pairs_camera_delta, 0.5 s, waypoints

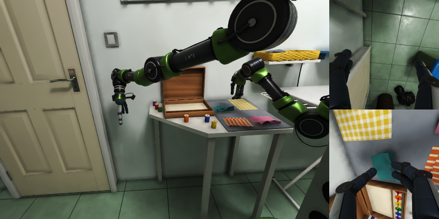R 430 -91 963, 1 74 67, 5 67 -74, 30, tips 0 -24 146, 12 23 146, -12 23 147. L -245 41 914, 4 92 38, 7 38 -92, 126, tips 0 75 145, 12 -74 147, -12 -74 147. Base. Camera 1200, -4 -92 -39

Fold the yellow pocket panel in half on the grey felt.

R: position x=+27 y=-23 z=+22 rotation rx=-5.9 ry=+0.8 rz=-0.4 grip=-1 thumb thumb_x=+0 thumb_y=+0 thumb_z=-1 index index_x=+0 index_y=+0 index_z=+0 middle middle_x=+0 middle_y=+0 middle_z=-1 | L: position x=+0 y=+0 z=+0 | base forward=+0 left=+0 turn_left=+0.0
